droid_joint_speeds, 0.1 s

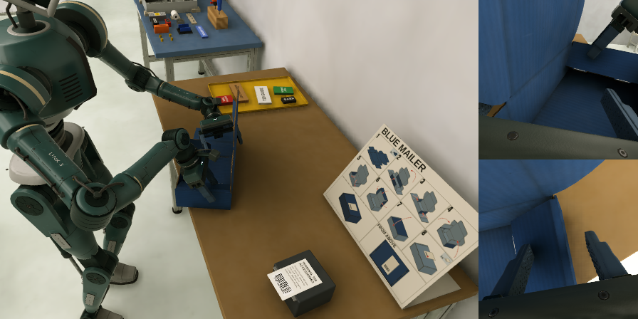R joints 61 35 -81 104 -141 78 71, 510 -117 927, 47 1 -88, 1 -100 0, 63. L joints 23 30 -32 76 -56 51 -101, 526 95 935, 34 -93 -10, -93 -33 -13, 110. Torso joints 477. Base. Camera 601 -931 1763, -1 75 -66, 100 6 4

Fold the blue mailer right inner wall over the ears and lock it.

[-0.10, 0.00, -0.05, -0.11, -0.10, -0.14, -0.01, 0.64, 0.01, 0.10, -0.02, 0.23, -0.03, -0.10, 0.20, 0.00, 0.002, 0.000, 0.000, 0.00]
